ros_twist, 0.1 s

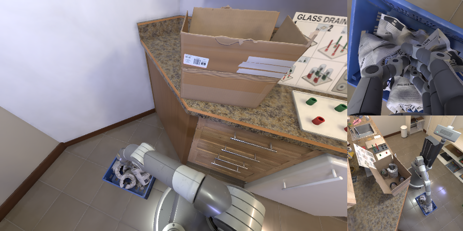R 233 650 205, 5 19 -98, 30 -94 -17, 0, tips 0 -4 172, 30 0 174, 0 16 180, -30 0 174. Base. Camera 10 178 1372, 57 17 -81, 29 -96 0

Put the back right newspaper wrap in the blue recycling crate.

twist: {linear: {x: 0.000, y: 0.000, z: 0.000}, angular: {x: 0.00, y: 0.00, z: 0.00}}
gripper: {position: 0.000}
thumb: {thumb_x: 0.000, thumb_y: -0.072, thumb_z: 0.035}
index: {index_x: 0.000, index_y: 0.064, index_z: 0.022}
middle: {middle_x: 0.000, middle_y: 0.061, middle_z: 0.025}
ring: {ring_x: 0.000, ring_y: 0.059, ring_z: 0.022}
cmd_vel: {linear: {x: 0.000, y: 0.000}, angular: {z: 0.00}}
